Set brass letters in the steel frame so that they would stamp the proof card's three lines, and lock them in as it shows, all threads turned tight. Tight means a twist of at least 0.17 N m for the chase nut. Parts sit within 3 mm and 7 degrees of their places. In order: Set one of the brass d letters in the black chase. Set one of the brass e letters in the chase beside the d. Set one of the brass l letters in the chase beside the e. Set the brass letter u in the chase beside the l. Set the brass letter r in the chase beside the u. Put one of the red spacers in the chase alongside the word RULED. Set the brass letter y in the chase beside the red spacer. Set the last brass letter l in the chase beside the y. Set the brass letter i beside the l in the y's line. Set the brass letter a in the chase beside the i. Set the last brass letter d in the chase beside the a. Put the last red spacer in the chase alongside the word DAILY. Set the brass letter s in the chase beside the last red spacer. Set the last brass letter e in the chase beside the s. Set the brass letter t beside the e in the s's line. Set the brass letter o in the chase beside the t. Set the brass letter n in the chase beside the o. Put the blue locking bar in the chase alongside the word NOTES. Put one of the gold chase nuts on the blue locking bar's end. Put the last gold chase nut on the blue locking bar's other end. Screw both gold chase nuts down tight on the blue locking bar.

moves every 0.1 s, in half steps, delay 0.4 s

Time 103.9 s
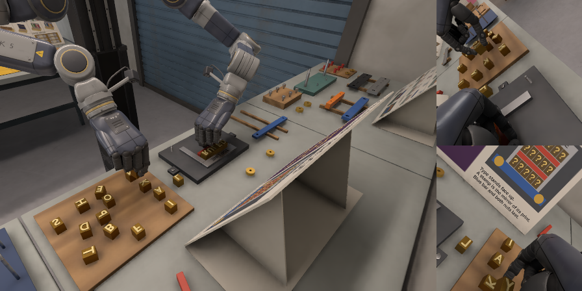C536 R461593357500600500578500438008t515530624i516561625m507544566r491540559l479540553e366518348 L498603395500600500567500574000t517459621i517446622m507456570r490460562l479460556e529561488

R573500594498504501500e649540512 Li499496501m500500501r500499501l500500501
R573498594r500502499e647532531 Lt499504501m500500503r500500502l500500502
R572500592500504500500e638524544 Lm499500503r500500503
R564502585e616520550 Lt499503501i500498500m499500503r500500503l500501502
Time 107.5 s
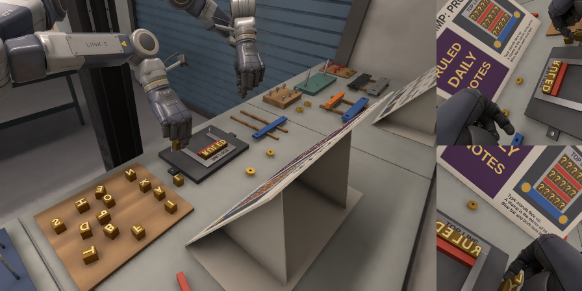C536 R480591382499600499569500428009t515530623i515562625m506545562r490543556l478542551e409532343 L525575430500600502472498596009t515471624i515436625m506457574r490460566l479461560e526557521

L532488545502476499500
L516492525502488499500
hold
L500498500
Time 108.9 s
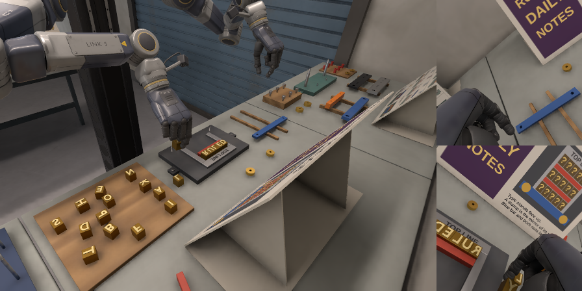C536 R480591382499600499569500427008t515530623i515562625m506545562r490543556l478542551e409532343 L542568452499600503426497568009t515471624i515436625m506457574r490460566l479461560e517556536

R544508557502492499500e572514522 L498500501
R556510573500488500500e590516531
R561510578500484500500e588516538
R556510573502486499500e579510541
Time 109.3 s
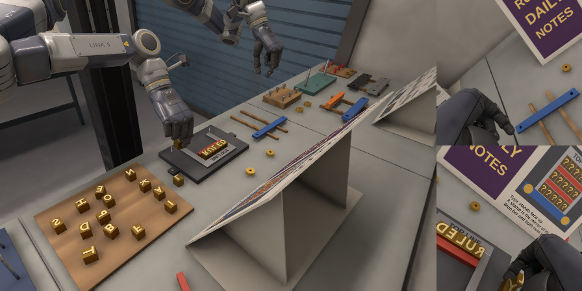C536 R482592384499600499570500428008t515530623i515562625m506545562r490543556l478542551e411533343 L542568452499600503426497568009t515471624i515436625m506457574r490460566l479461560e517556536

R541506556501490497500
R529502537501494497500
R513500518
hold
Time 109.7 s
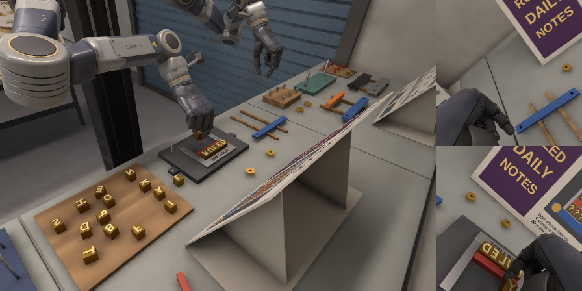C536 R494594399499600500576501435008t515530623i515562625m506545562r490543556l478542551e428536350 L542568452499600503426497568009t515471624i515436625m506457574r490460566l479461560e517556536

hold
hold
hold
R498510501500496500500
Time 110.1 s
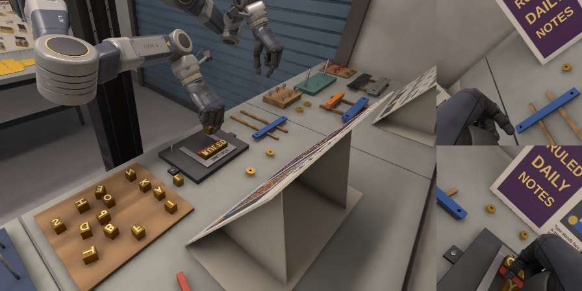C536 R500595406500600500578500438008t515530623i515562625m506545562r490543556l478542551e438538355 L542568452499600503426497568009t515471624i515436625m506457574r490460566l479461560e517556536

R498522501498494501500
R498528501
R498524501
R498518501
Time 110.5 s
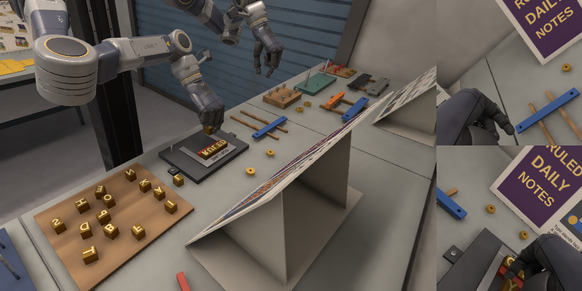C536 R500595406500600500579500438008t515530623i515562625m506545562r490543556l478542551e438538355 L542568452499600503426497568009t515471624i515436625m506457574r490460566l479461560e517556536

R498512501
R499504503
R502500504
hold
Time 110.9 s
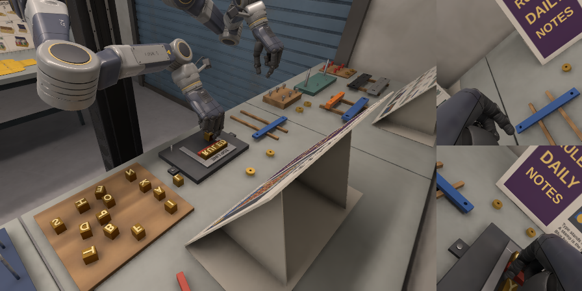C536 R500601406499600500580500440008t515530623i515562625m506545562r490543556l478542551e437540356 L542568452498600503426497568009t515471624i515436625m506457574r490460566l479461560e517556536

hold
Rt501510497i501491497
Rt500503499i500497499
Rt500499500i500501500
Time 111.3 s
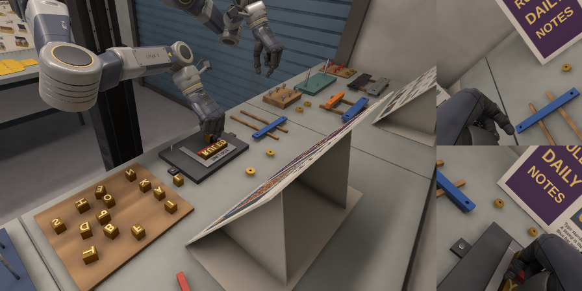C536 R501602407500600499580500440008t515530623i515562625m506545562r490543556l478542551e438541357 L542568452499600503426497568009t515471624i515436625m506457574r490460566l479461560e517556536

Rt500498500i500502500
Rt500498500i500503500
hold
R499496503e504492500
R498478501i500503501e503486496
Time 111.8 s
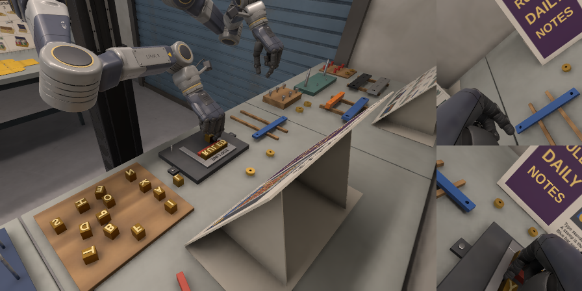C536 R501602407500600499580500440010t514528624i515562625m506545562r490543556l478542551e438541357 L542568452499600503426497568009t515471624i515436625m506457574r490460566l479461560e517556536

R497460499t501501500i500503501e501480493
R493458490i500503500m500500502r500499502l500499501e491480486
R486466475500502500500t501500501i500501500l500499504e480480481
R478476457500504500500t500499501m500499507r500498506l500499503e460486470
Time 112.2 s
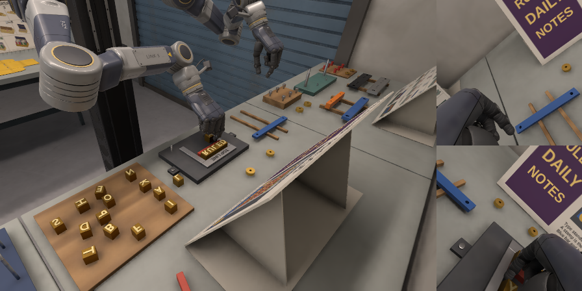C536 R501602407499600499580500440013t514527623i515564625m506545562r490543556l478542551e438541357 L542568452499600503426497568009t515471624i515436625m506457574r490460566l479461560e517556536

R471484438500504500500m500497506r500499503l501499506e440484462
R462492418500506500500t500499500m500499507r500497504l501499504e417482455
R453496405500506500500m500500505r500498503l501499504e401482458
R453498405500506500500r500499503e395484465
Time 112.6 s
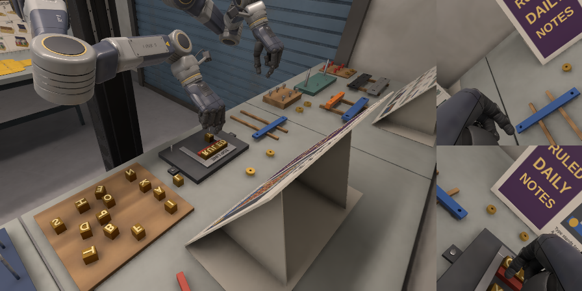C536 R500594405500600500580500440014t515527624i515568625m506545564r490542557l478541553e436537354 L542568452498600503426497568009t515471624i515436625m506457574r490460566l479461560e517556536

R456502410500506500500r500500502e403486477
R464508422500506500500m500500501e418488485
R469512435500506500500r500501502e435492493
R475518447e446498497
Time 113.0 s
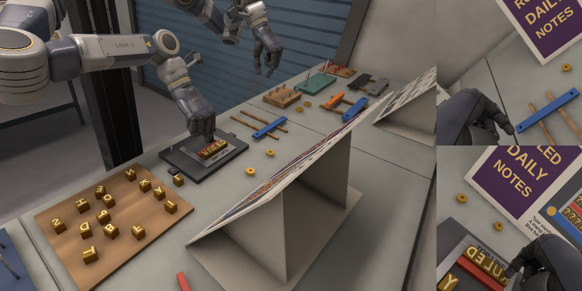C536 R492592388500600500577500436014t515526624i515568626m506543572r490539563l479539558e419533346 L542568452498600503426497568009t515471624i515436625m506457574r490460566l479461560e517556536

R478524457500504500500e458502500
R484528470
R491528485
R495518494
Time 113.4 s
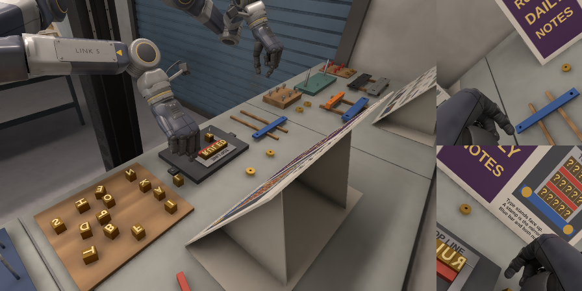C536 R484594370500600500574500433015t515526624i515568626m506543574r490539565l479539559e401530342 L542568452499600503426497568009t515471624i515436625m506457574r490460566l479461560e517556536

hold
hold
hold
R501512502499502498500
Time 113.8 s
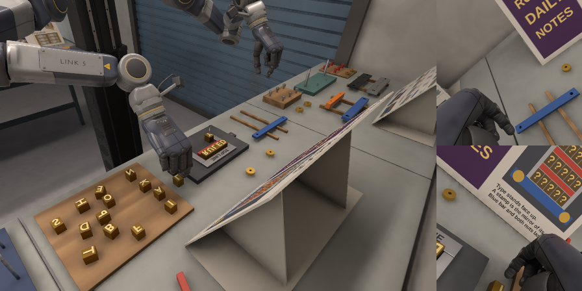C536 R481600363500600500573501432015t515526624i515568626m506543574r490540566l479539559e394532342 L542568452499600503426497568009t515471624i515436625m506457574r490460566l479461560e517556536

R502524504
R501524502
R498520501
hold
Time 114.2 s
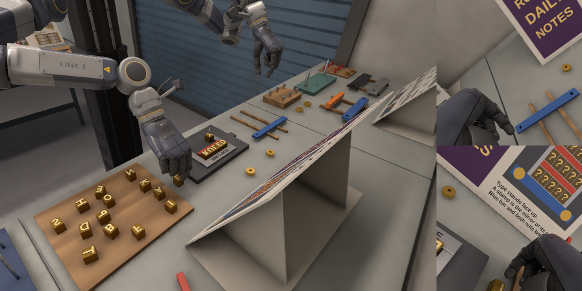C536 R481601363500600500573500432015t515526624i515568626m506543574r490540566l479539559e394533342 L542568452499600503426497568009t515471624i515436625m506457574r490460566l479461560e517556536

R498502501
hold
hold
Rt500505500i500495500
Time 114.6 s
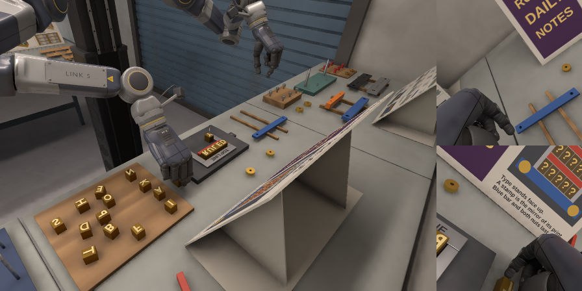C536 R481606363500600500573500431015t515526624i515568626m506543574r490540566l479539559e394536343 L542568452499600503426497568009t515471624i515436625m506457574r490460566l479461560e517556536

hold
Li501500500
Rt500503499i500496499
Rt501508498i501491497m500501498r500500498l500500498
Rt501513496i502486495m500500497r500500497 Li499500500
R498488501t501513496m500500497l501500497e503488496
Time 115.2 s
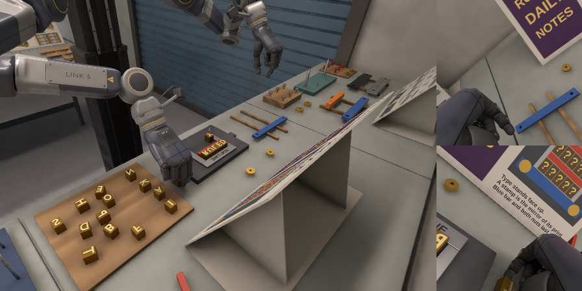C536 R481606363500600500573500431010t515529624i515564626m506543574r490540566l479539559e394537343 L542568452499600503426497568009t515471624i515436625m506457574r490460566l479461560e517556536

R498470501t501514496m500500497r500500497e502478495
R499458503m500500497r500500497l501501497e505476496
R501458506m500500497e506476495
R505462515m500500497r500500497l500500498
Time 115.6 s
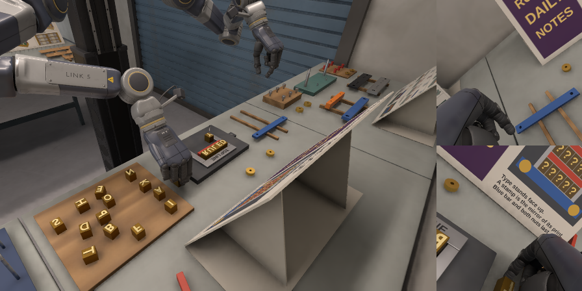C536 R481606363500600500573500431008t515530624i515562625m506543571r490540564l479539558e394537343 L542568452499600503426497568009t515471624i516436625m506457574r490460566l479461560e517556536

R507468525m500500497l500500498
R510474535m500500497r499501497l500500498
R514480544
R518486553m500501498l500501499
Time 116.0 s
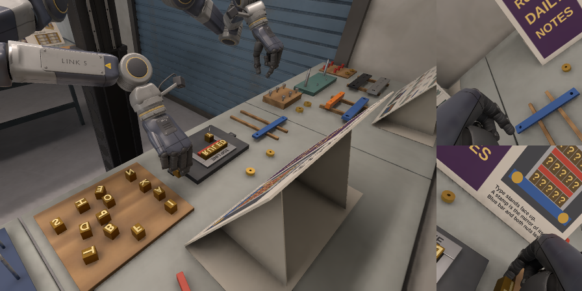C536 R482598364500600500573500431008t515530624i515562625m506544568r491540561l479540555e395532342 L542568452499600503426497568009t515471624i515435625m506457574r490460566l479461560e517556536

R523490562e568506508
R528494573500498500500m500501498r500501499l500501499e583508516
R532496587e592514523
R532500591500498500500e598518534
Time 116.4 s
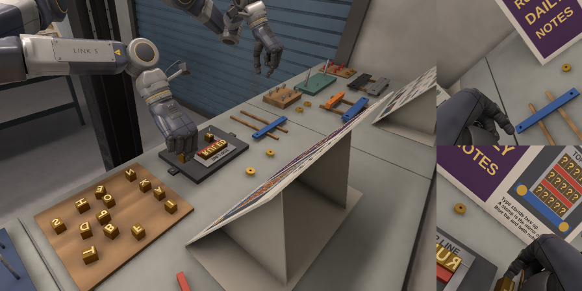C536 R485593372500600500573500431008t515530624i515562625m506544565r490541558l479540552e401531342 L542568452499600503426497568009t515471624i515435625m506457574r490460566l479461560e517556536

R530502583r500501499l500501499e588518538
R524506566e567518535
R514514544e540518525
R507514523e520512515
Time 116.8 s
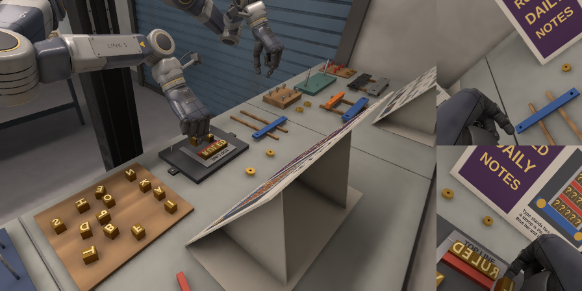C536 R491592389500600500573500432008t515530624i515562625m507545562r490542557l478541551e419534345 L542568452499600503426497568009t515471624i515435625m506457574r490460566l479461560e517556536

Re507504506
R496500502
hold
hold
